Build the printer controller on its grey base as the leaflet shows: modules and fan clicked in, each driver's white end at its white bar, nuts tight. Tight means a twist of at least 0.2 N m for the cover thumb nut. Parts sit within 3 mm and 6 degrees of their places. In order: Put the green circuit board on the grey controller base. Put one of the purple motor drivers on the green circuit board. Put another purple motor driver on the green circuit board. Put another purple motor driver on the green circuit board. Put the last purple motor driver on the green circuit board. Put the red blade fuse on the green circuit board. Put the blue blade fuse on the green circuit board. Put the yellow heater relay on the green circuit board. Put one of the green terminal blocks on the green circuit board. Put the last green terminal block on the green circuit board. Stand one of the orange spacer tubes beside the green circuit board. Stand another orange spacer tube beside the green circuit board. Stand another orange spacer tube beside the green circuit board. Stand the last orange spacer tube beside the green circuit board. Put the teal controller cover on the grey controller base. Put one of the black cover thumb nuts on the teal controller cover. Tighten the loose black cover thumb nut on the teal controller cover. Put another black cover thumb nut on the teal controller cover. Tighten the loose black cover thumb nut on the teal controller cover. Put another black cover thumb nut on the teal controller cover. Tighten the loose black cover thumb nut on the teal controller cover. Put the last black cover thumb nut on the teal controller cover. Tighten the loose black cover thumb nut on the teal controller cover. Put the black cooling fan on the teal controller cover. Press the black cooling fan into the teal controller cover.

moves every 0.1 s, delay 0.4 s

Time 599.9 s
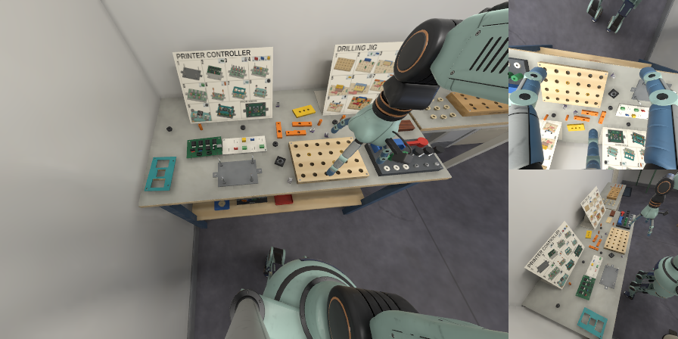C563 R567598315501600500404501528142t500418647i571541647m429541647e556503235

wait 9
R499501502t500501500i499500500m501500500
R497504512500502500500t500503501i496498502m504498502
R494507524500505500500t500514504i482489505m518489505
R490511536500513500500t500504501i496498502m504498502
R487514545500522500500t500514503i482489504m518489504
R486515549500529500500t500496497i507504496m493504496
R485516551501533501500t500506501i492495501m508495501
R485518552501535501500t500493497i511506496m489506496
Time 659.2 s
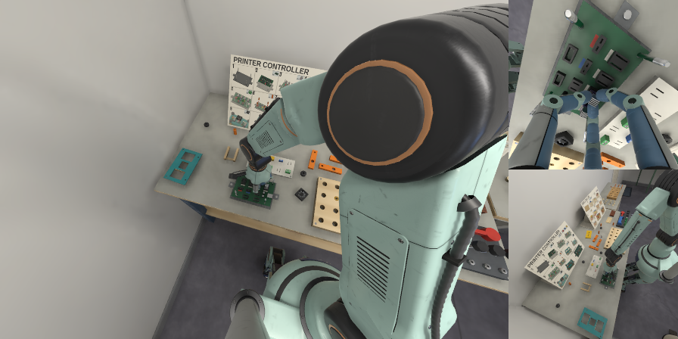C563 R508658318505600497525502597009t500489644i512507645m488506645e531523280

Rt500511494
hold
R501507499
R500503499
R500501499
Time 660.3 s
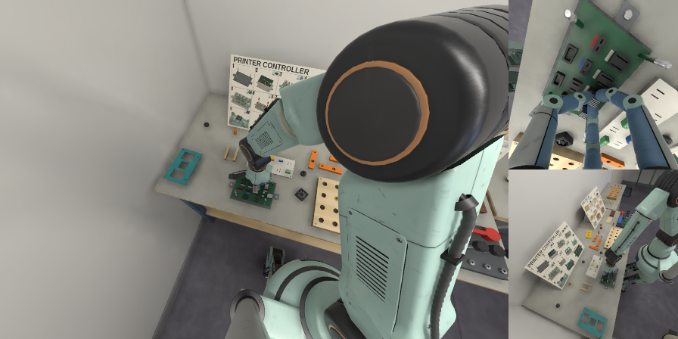C563 R508658318505600496525502597009t500490644i512506645m488506645e531524280

R500501500t500503499i495497498m505497498
Rt500499500i501501500m499501500
Rt500496500i503502500m497501500
Rt500496500i503502500m497501500
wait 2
Rm497501500
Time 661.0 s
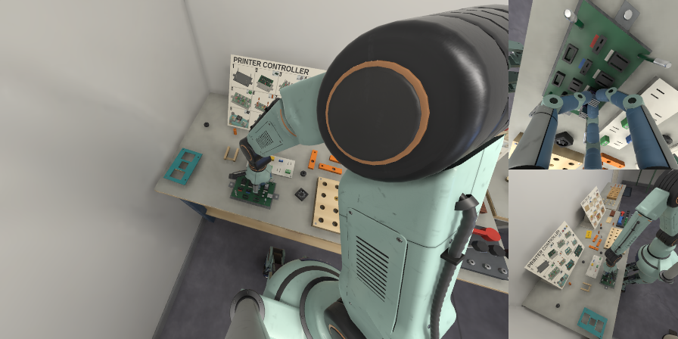C563 R508658318505600496525502597010t500489644i512506645m488507646e531524280

hold
hold
hold
Rm497500500
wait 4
R501498501t500495503i502502501m497501502
R502495503501500500500
R503492505502500499500
R503491506502500499500m500501501
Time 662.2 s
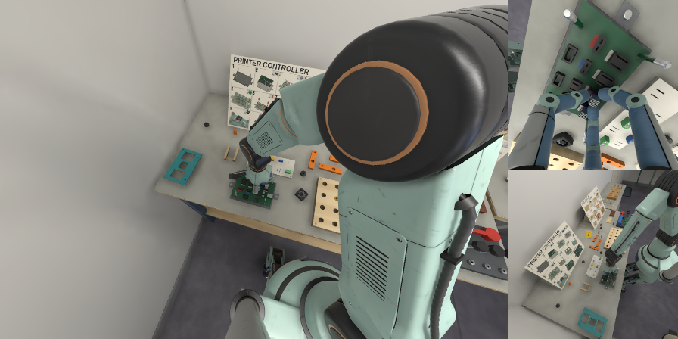C563 R508659318505600497525502597018t500485644i515508645m484509645e531524280

R503491508502501499500t500499500m501500500
R506492511501503499500
R509494515501507499500
R512495519501510499500
R516496523501512499500
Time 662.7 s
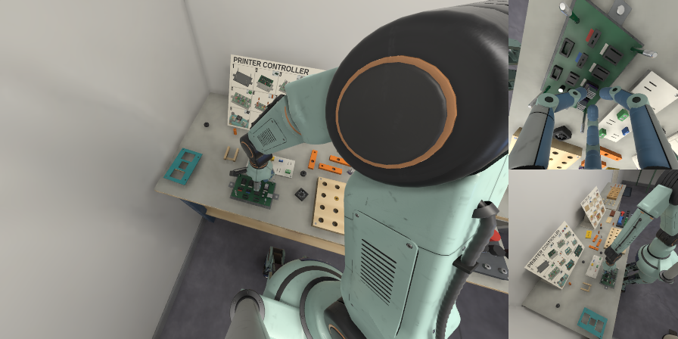C563 R509655320506600499525500597025t500480647i517510646m482510647e532522279

R519495527501515499500
R525495531501519500500
R530494535501523500500
R534494536501525500500
R538494536501525500500
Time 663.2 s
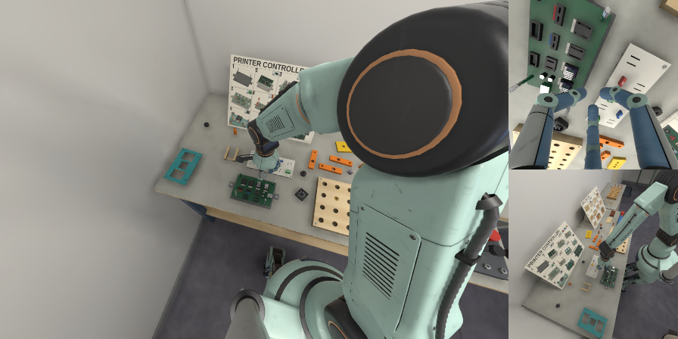C563 R516652330507600500541497591024t500480647i517510646m482510647e536523280

R541493534501526500500
R543492532501526500500
R544491529502525501500
R547491528502525501500
R548491525501525501500
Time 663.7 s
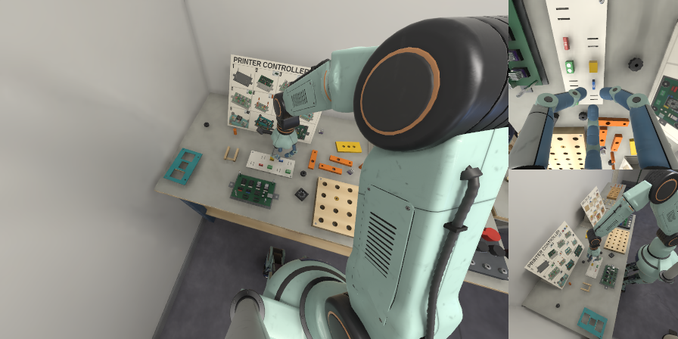C563 R534648349506600498577497564024t500480647i517510646m482510647e543527287

R549491522501524501500
R550490519501523501500
R549490517501523501500
R548492515501523501500
R546494513501523502500
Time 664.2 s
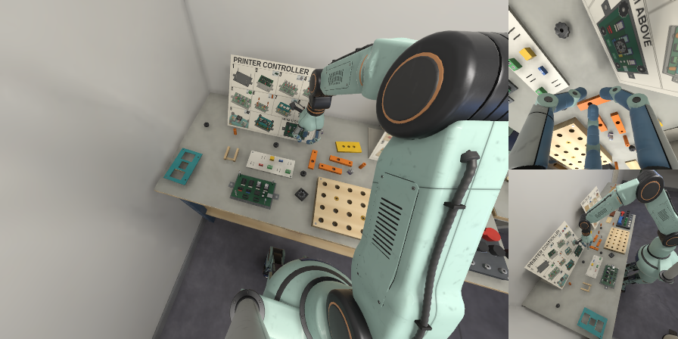C563 R559644364502600497598498521024t500480647i517510646m482510647e555532293

R540501513501523505500
R531509513501523508500
R520515512500520510500
R512517511500517510500
R506517510500513508500
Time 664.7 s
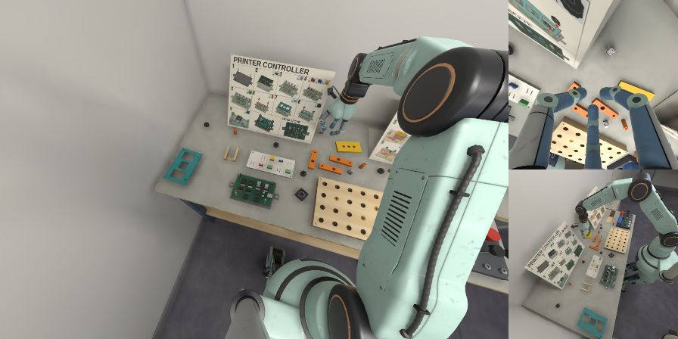C563 R585639372497600499597502477024t500480647i517510646m482510647e568538297

R502515508500510507500
R499512506500507506500
R499511505500506505500
R499509504500504504500
R499507503500503503500
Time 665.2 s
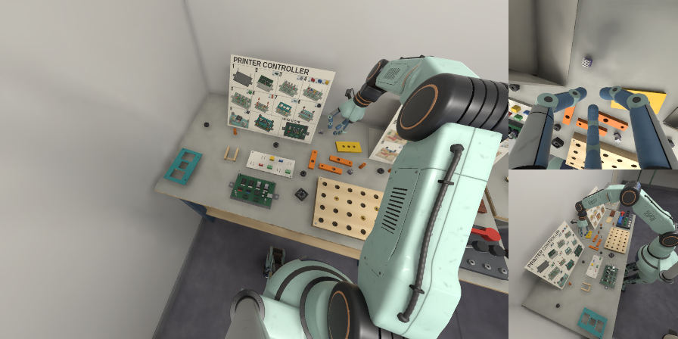C563 R593648378481598502583517447024t500480647i517510646m482510647e578550302

R499504502500502502500
hold
hold
hold
R497503507501504500500
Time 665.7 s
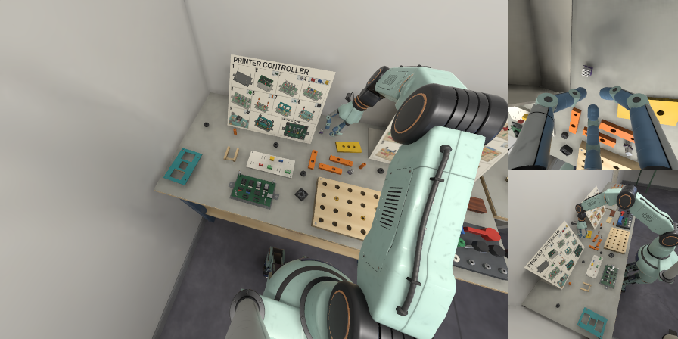C563 R592652380473596503576523440024t500480647i517510646m482510647e581556305

R493507514503509499500
R491509516503511499500
R492510514503511499500
R493514510502508499500
R494516505
R496514503501501500500
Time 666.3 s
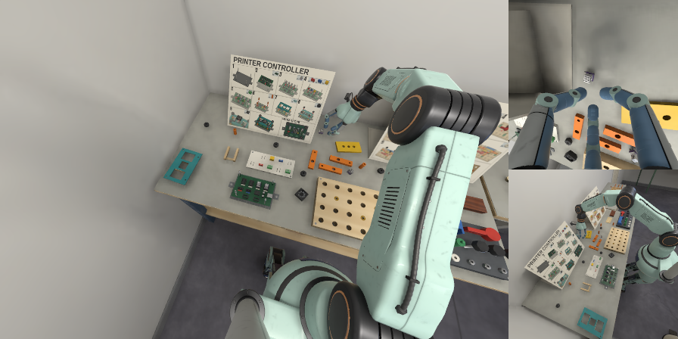C563 R590654384473596507572524435024t500480647i517510646m482510647e580557306

R498509502
R499505500
hold
hold
Rt500505500i496498500m505498500
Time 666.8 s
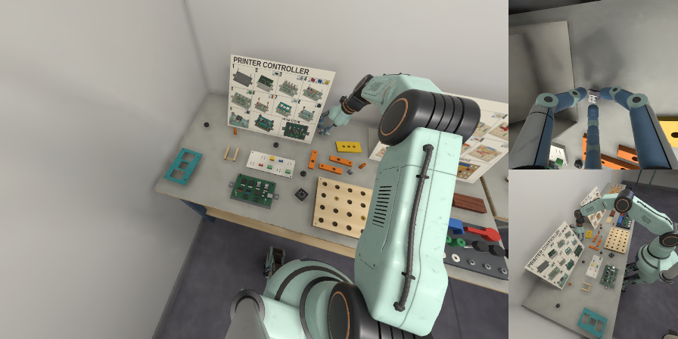C563 R587661389476596512565526428024t500480647i517510646m482510647e578560308

hold
Rt500505500i496498500m505497500
Rt500506500i496497500m505497500
Rt500501500i498499500m501499500
Rt500503498i496498498m505497497
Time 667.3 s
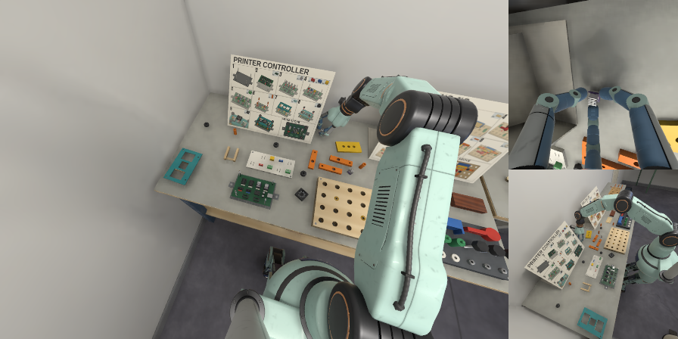C563 R587662389476596513564526428020t500482647i516509646m484509647e578561308

Rt500505497i493496496m508495495
Rt500506497
Ri495497497
hold
hold
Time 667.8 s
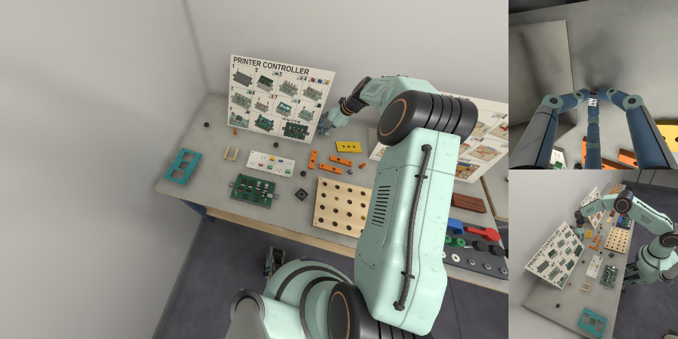C563 R587662389476596513564526428013t500486647i513508647m488508647e578561308

R500498500i496498498
R500495500
R500491500
R501489500
R502488499
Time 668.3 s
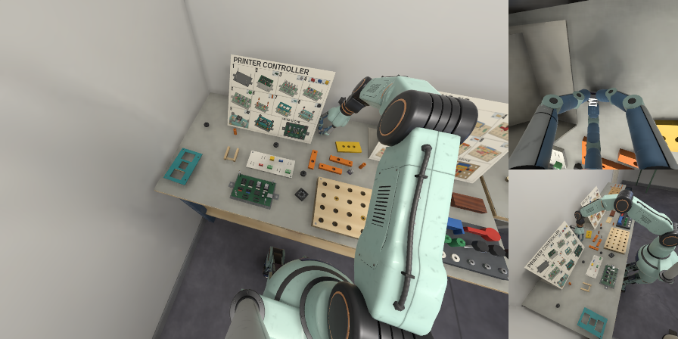C563 R587662389476596513564526428012t500486646i512507645m488507646e578561308

R502489499
R501494499
hold
Rm506495496
hold
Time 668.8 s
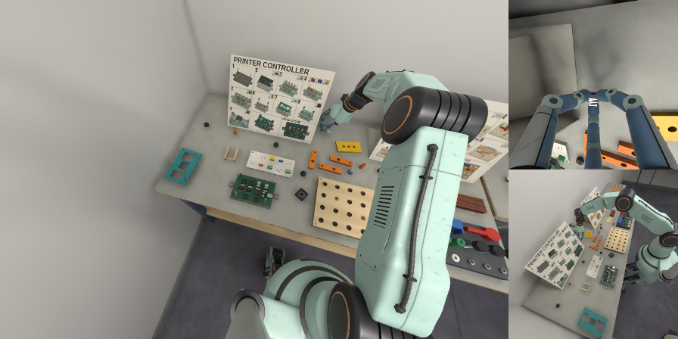C563 R587657388476596513564526428012t500486646i512507645m488507646e578558307

R501499499
R505496490
R509494479
R505494468
R498495462m505494497
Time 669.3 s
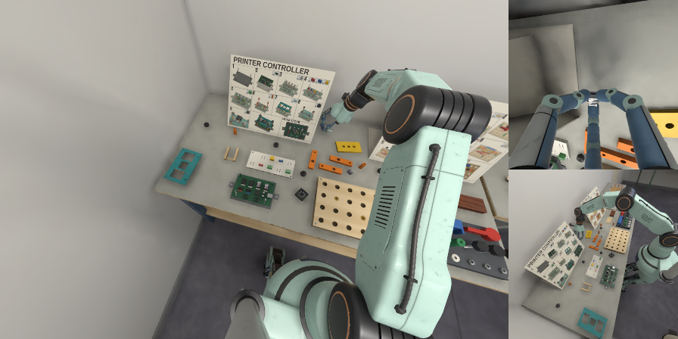C563 R587656388476596513564526428012t500486646i512507645m488507646e578557306

R490496459499500499500
R483496462499500498500
R472497469498500496500
R464498478498500495500
R458499488498500495500
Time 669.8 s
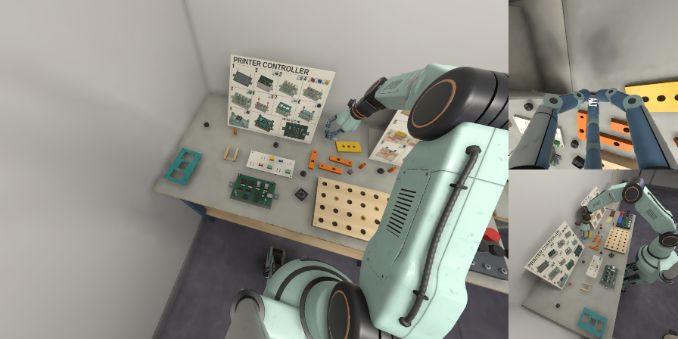C563 R589653373476596513564526428012t500486646i511507645m488507646e579546299

R457499496498500494500i497498499
R456499500498500494500
R455500501498500494500
R457503502498500495500
R460508502499499496500
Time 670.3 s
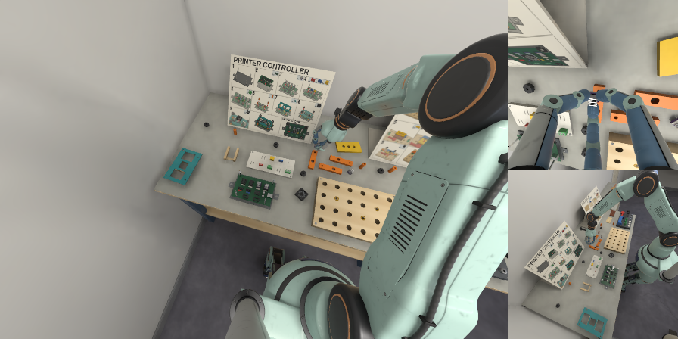C563 R571652361484598511566519427012t500486646i511507645m488507646e569532292

R474515502
R488519501500500499500
R497516500
R499511500
R500507500500500500500
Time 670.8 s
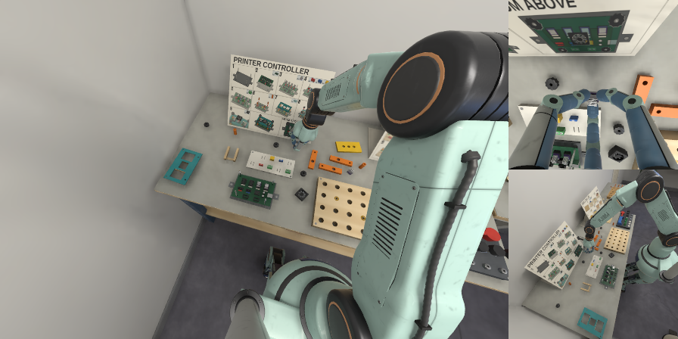C563 R549655362493599509568511428012t500486646i512507646m487506646e555532293

R500506500i497497498m507496496
R500504500
hold
hold
Rt500504498i497498499m504497498
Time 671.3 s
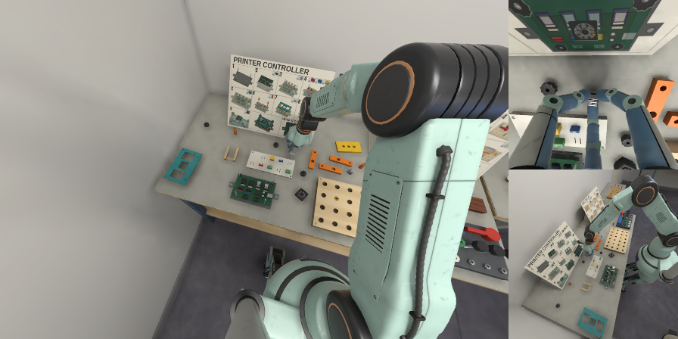C563 R547662362494599508568510427012t500486646i512507646m487507646e553536297

Rt500501499i499499499m502499499
Rt500499500i501501500m499501500
Rt500497500i503502500m497501500
Rt500495500i505503500m496502500
Rt500492500i507504500m493503500
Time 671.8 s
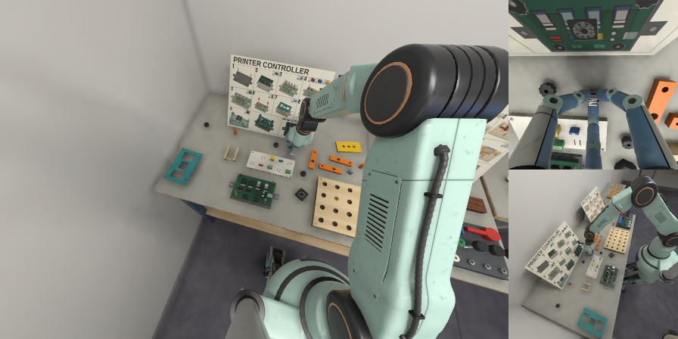C563 R547662362494599508568510427012t500486646i512507646m488507646e553537297

Rt500494500i505502500m495503500
Ri503501501
hold
hold
R500490500
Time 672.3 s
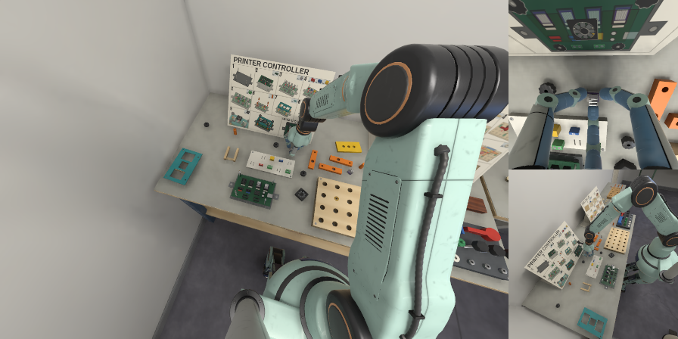C563 R547662362494599508568510427025t500479646i518511646m483510646e553537297

R500481500500496499500t500501500i499500500
R500483500499478498500t500503499i495497498m504498498
R500490501498459498500t500503500i498499500m502499500
R500494501498450498500t500502499i496498498m503498499
R500495501499448497500t500501501i500500501m500500501
R500495500499450497500t500502499i497498499m502499499
